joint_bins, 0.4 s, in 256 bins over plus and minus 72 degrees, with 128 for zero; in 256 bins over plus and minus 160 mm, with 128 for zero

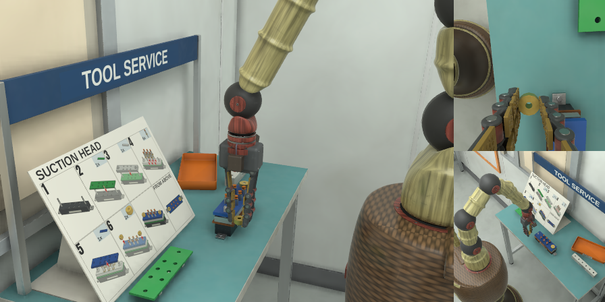R joints -8 5 40 109 -1 27 -88, 456 59 85, 0 -1 -100, 99 11 0, 25. Torso joints 251. Base. Camera 45 985 605, 41 -85 -34, -90 -44 3

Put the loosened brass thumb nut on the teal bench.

127 135 134 125 129 118 188 34 128 128 128 128
